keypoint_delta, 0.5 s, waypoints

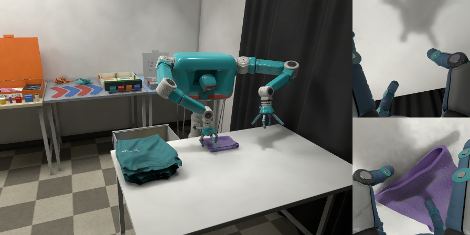R 233 785 1464, 15 99 6, 91 -16 38, 73, tips 0 -43 123, 92 0 113, 0 43 123, -92 0 112. L 593 662 1487, 11 95 -28, 65 15 75, 69, tips 0 41 123, 96 0 108, 0 -41 123, -97 0 108. Base. Camera 1615, 1 39 92, 100 -3 0

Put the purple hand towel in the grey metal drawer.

R500514500497500498505498501t500500500i504500496m500500500r496500496 L500500500503501503497499497t500500500i500500500m500500500r501500500 B500500500
